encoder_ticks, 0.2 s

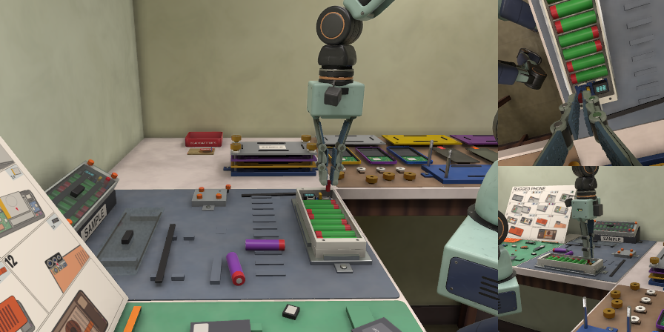R joints -23 1 -17 131 1 48 -126, 352 38 896, 1 1 -100, 75 66 1, 8. Torso joints 251. Base. Camera -9 705 1146, 62 -72 -30, -76 -65 0
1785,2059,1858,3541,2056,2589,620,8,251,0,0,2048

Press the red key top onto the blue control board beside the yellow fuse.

1785,2059,1858,3540,2056,2590,621,0,251,0,0,2048
